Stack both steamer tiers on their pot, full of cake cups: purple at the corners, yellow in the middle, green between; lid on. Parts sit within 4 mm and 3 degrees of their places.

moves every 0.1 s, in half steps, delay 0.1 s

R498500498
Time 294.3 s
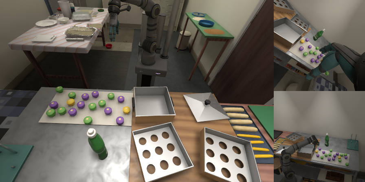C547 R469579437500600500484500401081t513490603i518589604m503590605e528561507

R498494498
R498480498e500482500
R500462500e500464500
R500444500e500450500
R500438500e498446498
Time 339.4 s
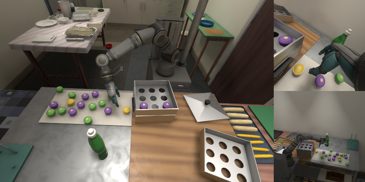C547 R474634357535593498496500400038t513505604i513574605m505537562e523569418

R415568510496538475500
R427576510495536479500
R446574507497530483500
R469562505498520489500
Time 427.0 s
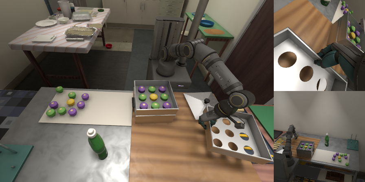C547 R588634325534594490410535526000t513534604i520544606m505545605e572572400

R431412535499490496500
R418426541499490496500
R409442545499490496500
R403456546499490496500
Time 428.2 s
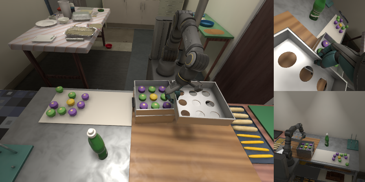C547 R543614348537593496407537508000t513534604i520544606m505545605e557550428

R396478551501490496500
R398478552501490496500
R398478552501490496500
R398480552501490496500
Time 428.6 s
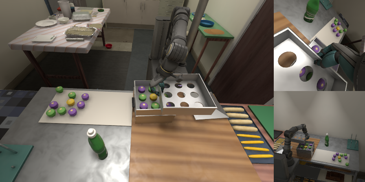C547 R526611356537593499407537503000t513534604i520544606m505545605e555548434

R396484551501490496500
R398492550501490496500
R405504547499492496500
R420518539501494496500
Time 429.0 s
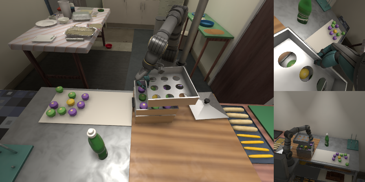C547 R509609365538593501407538497000t513534604i520544606m505545605e553548436

R438530530501496496500
R458536519501496496500t505535479
R476534512
R489526506
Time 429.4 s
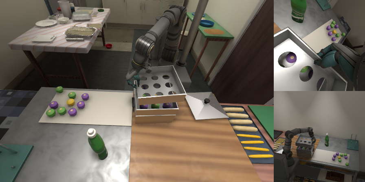C547 R500615369538592502408538495000t513534604i520544606m505545605e551548435

R498516502
R500506500
hold
hold
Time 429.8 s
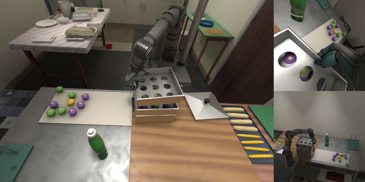C547 R500617369538593502408538495000t513534604i520544606m505545605e551549435

hold
hold
hold
hold
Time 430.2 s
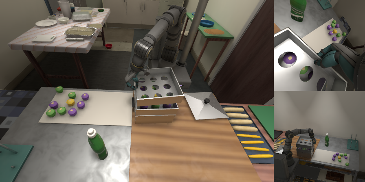C547 R500617369538593502408538495000t513534604i520544606m505545605e551549435

R502498500501500494500
hold
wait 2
R502504498501502496500
R504510499501504494500
